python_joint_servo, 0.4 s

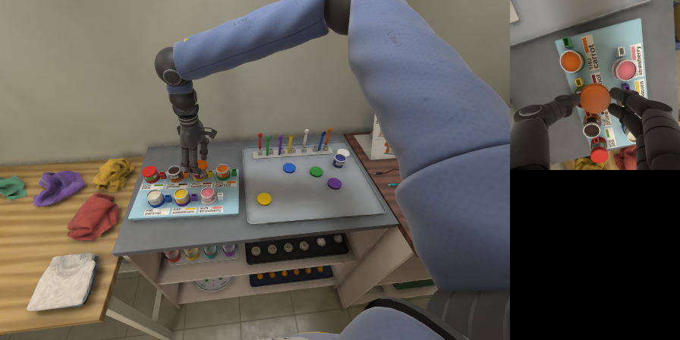R joints 105 16 -114 97 -69 13 20, 764 21 139, -1 0 -100, -87 49 1, 49, tips 0 -37 177, 15 34 178, -15 34 178. Torso joints 763. Base. Head -15 46. Camera 136 -25 720, 67 -18 -72, -26 -97 0
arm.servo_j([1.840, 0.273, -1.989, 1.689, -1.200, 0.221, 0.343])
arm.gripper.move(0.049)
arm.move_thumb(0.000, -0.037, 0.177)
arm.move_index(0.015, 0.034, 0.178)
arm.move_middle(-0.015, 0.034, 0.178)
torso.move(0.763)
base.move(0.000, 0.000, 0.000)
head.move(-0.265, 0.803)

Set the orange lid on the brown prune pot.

arm.servo_j([1.821, 0.108, -2.014, 1.473, -1.179, 0.285, 0.085])
arm.gripper.move(0.034)
arm.move_thumb(0.000, -0.034, 0.176)
arm.move_index(0.015, 0.033, 0.178)
arm.move_middle(-0.015, 0.032, 0.178)
